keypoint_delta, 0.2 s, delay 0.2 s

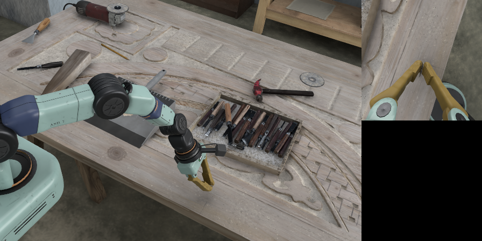R 126 790 594, 47 88 -11, -39 9 -92, 2. Camera 1488, 5 68 73, 100 -7 0

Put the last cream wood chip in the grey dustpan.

R491482509497500506502500514
